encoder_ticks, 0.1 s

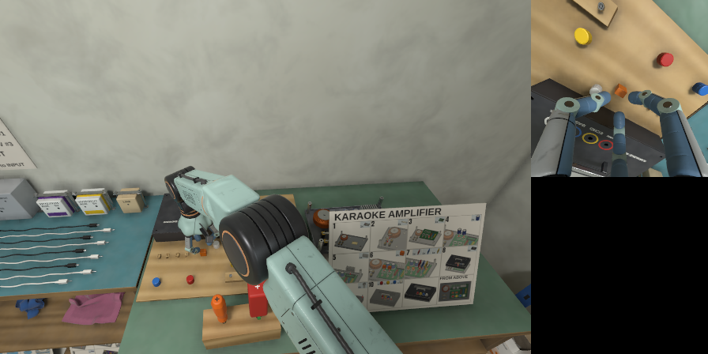R joints -36 64 49 -4 63 -59, 536 403 72, 0 -1 -100, -12 99 -1, 30, tips 0 -23 146, 20 12 146, -20 11 147. Torso joints 301. Base. Camera 55 209 762, 75 -1 -66, -2 -100 0
1636,2772,2610,1999,2762,1377,30,0,-23,146,20,12,146,-20,11,147,301,0,0,2048

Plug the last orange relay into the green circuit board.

1637,2782,2606,1999,2756,1399,30,0,-23,147,20,12,146,-20,11,147,301,0,0,2048
